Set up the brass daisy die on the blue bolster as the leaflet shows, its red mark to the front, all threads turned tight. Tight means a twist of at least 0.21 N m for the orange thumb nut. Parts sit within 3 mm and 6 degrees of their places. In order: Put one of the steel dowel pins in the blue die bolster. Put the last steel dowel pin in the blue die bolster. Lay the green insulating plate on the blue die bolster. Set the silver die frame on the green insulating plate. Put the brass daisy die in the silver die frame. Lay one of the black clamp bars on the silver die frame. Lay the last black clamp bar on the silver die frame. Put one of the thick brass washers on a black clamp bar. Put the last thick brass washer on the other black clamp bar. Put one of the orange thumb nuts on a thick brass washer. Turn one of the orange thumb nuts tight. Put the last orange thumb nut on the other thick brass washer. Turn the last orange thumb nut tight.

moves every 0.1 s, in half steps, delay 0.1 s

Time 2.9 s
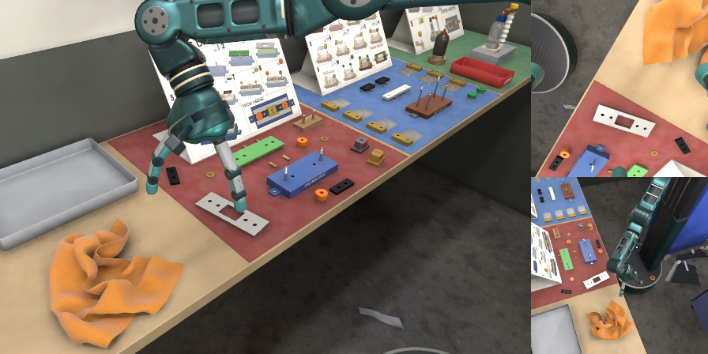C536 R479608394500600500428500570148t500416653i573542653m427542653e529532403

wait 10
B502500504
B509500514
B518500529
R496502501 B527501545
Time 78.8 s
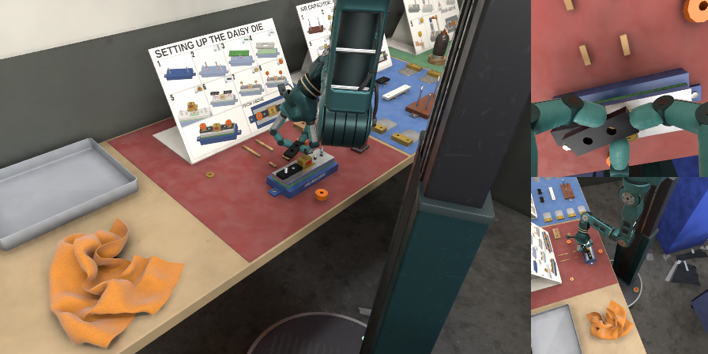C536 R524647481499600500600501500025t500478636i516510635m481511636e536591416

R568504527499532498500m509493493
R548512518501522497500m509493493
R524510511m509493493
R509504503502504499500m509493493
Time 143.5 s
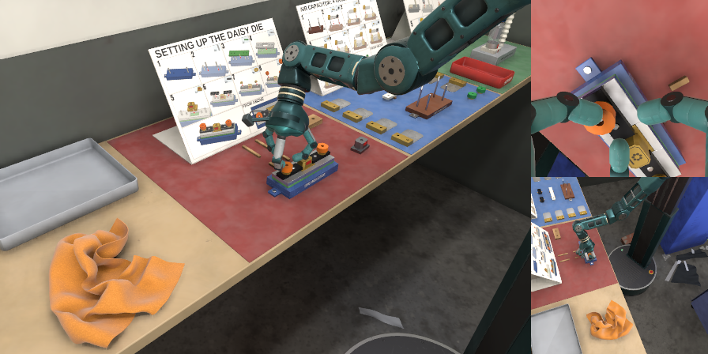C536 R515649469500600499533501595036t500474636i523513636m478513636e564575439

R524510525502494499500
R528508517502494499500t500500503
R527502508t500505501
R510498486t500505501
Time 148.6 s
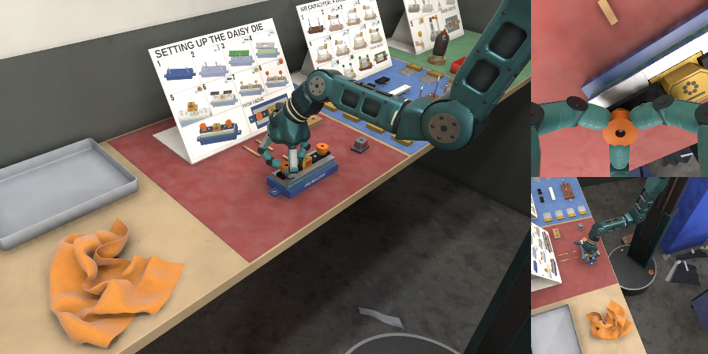C536 R516653464499600500594501467022t500482635i517510635m482510635e583589415

R499494496499510498500
R499494496500510500500
R499494496500510500500
R499494496500510500500
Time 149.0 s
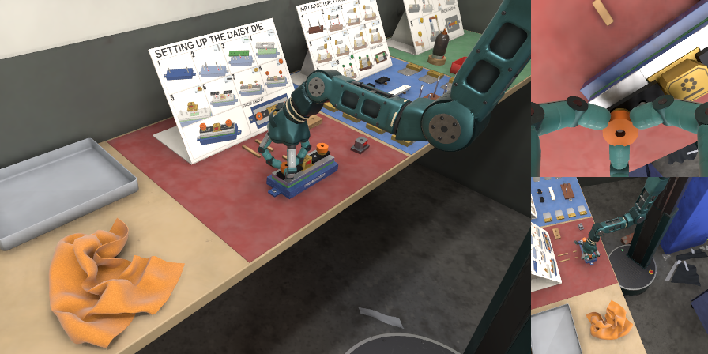C536 R516653464499600500593500463022t500482635i517510635m482511635e583589415

hold
R499494496500506500500
hold
hold
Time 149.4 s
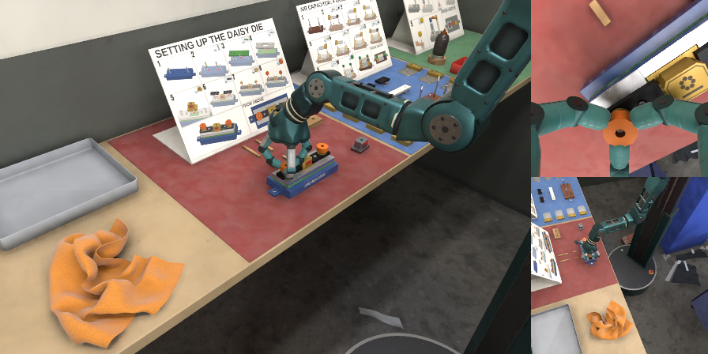C536 R516653464499600500592501460022t500482635i517510635m482511635e583589414

R501498497500500500500
hold
hold
hold
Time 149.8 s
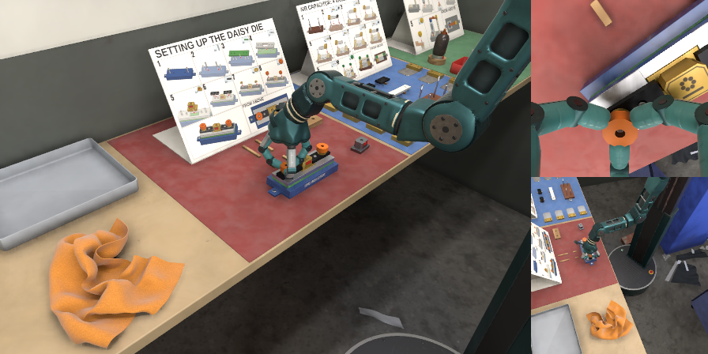C536 R516653464499600500592501461022t500482635i517510635m482511635e583589414

R500500500500500500500
Ri486493490m516490488
Rt500508494i486493490
Ri486494490
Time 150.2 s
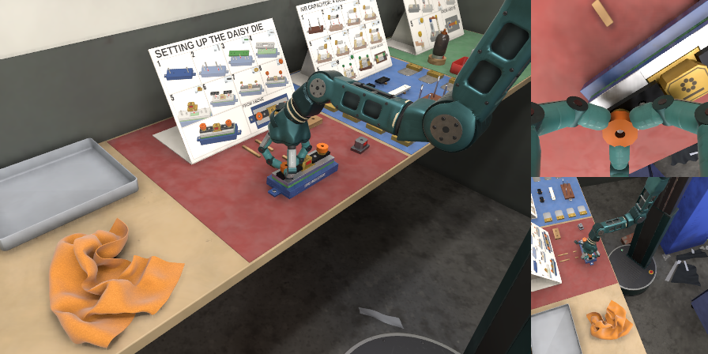C536 R516653464498600500592502462022t500482635i516509635m482511635e583589414

Ri486494490
Rt500504497i493497496m508495495
Rt500499500i499500500m501500500
Ri501500500m499500500
Rt500498500i501501500
Rt500498500i502501499m500500499
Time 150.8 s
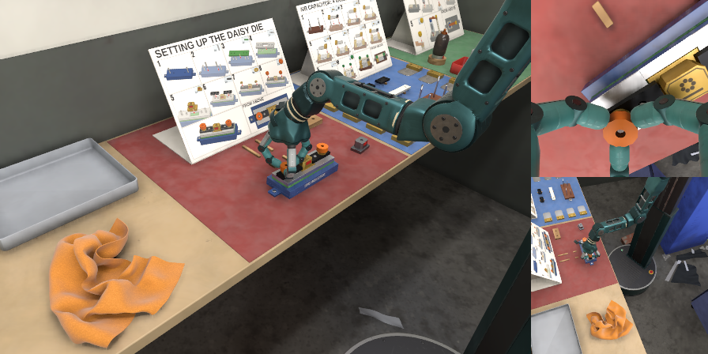C536 R516652465498600500592502461026t500481635i518510636m479512636e583589414

Rt500496500i502501499m499501499
Ri503502499m498501499
hold
Rt500498500i501501500
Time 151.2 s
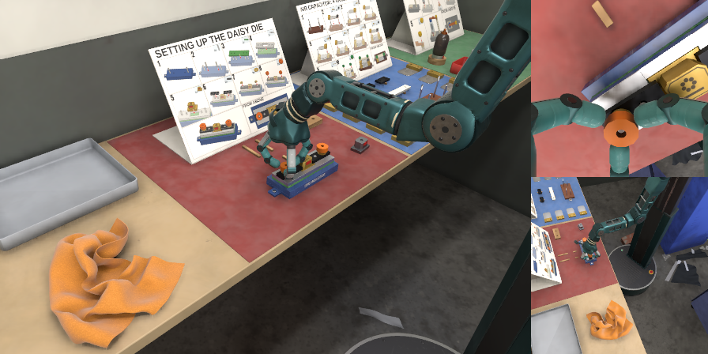C536 R516653464499600500592501461032t500477635i520512635m478513635e583589414

Rt500498501i501500501m501500501
Rt500498501
Ri501500501
Ri501500501
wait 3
R500500500500502500500
R502502499499506498500
hold
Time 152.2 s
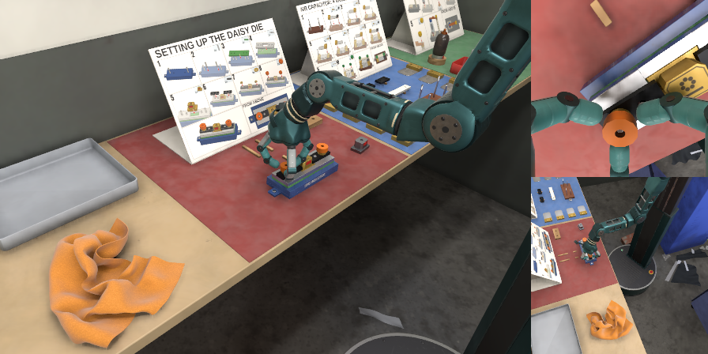C536 R516653464499600500592501461034t500475636i522513636m478513636e583589414

hold
hold
R501484497
R499464496t500497501i503502501m497502501
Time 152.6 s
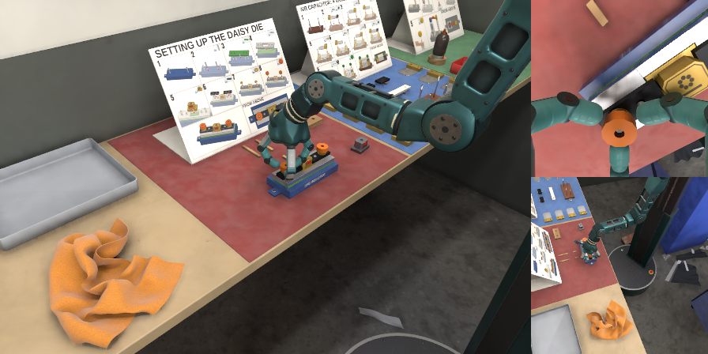C536 R516653464500600500591500459034t500475636i522513636m478513636e583589414

R503440493t500492502i508504503m492504503
R511426488t500489508i511507510m489507510
R520416480t500486514i514508515m486508515
R526414471t500485512i514508511m486508511
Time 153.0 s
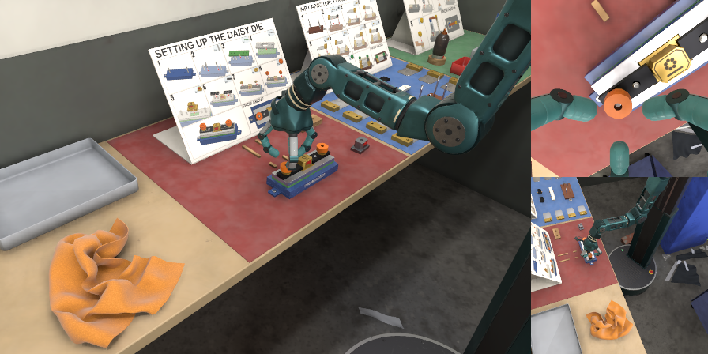C536 R517642463499600500591501459050t500467640i529517641m471517641e584589413

R529418468t500484507i512507506m488507506
R529424471
R522442478
R514460486
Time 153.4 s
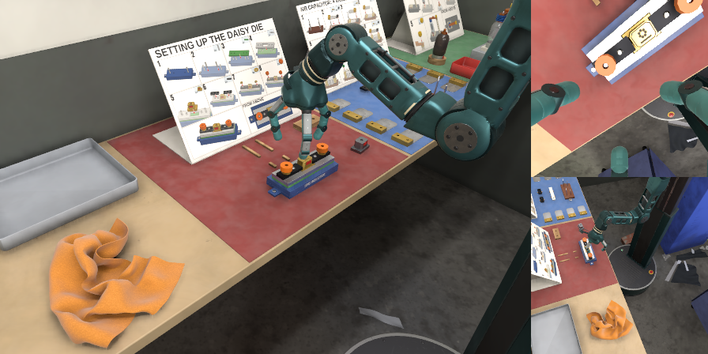C536 R522627457499600500591501459084t500450653i544525652m456525652e588590410

R507480493
hold
hold
hold
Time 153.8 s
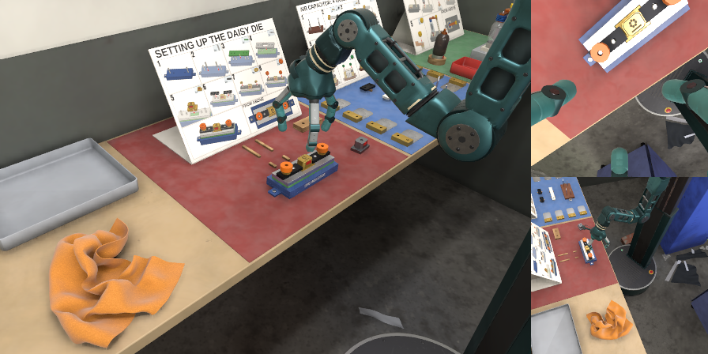C536 R525620455499600500591500459090t500446652i546527653m454526653e588590410

hold
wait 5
R500498500
hold
hold
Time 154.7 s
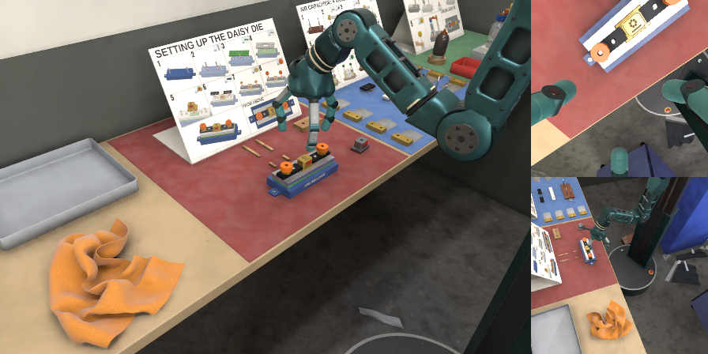C536 R525620455500600500591500459090t500446652i546527653m454526653e588590410

hold
hold
hold
hold
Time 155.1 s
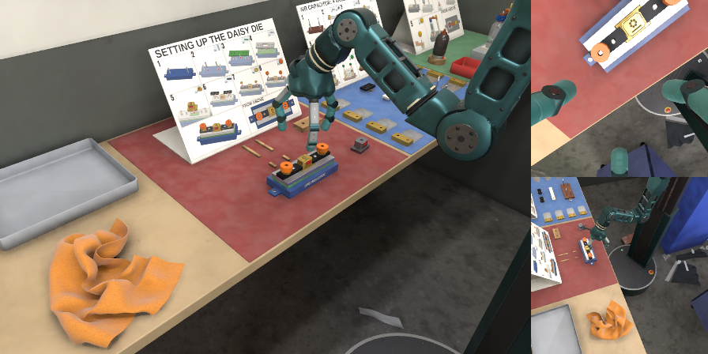C536 R525620455500600500591500459090t500446652i546527653m454526653e588590410

done
